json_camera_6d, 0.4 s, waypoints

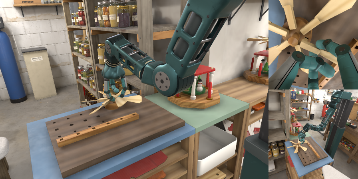R -82 32 833, 4 92 38, 39 34 -86, 22, tips 0 29 106, 13 7 154, -12 7 153. Base. Camera 1213, -6 -93 -36
{"arm": {"position": [-0.082, 0.032, 0.833], "rotation": [0.921, -0.184, 0.344, 0.388, 0.338, -0.858], "gripper": 0.022, "thumb": [0.000, 0.029, 0.106], "index": [0.013, 0.007, 0.154], "middle": [-0.012, 0.007, 0.153]}, "base": [0.000, 0.000, 0.000]}

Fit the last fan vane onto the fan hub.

{"arm": {"position": [-0.082, 0.048, 0.835], "rotation": [0.910, -0.209, 0.359, 0.410, 0.311, -0.858], "gripper": 0.007, "thumb": [0.000, 0.029, 0.106], "index": [0.002, 0.001, 0.148], "middle": [-0.001, 0.001, 0.148]}, "base": [0.000, 0.000, 0.000]}
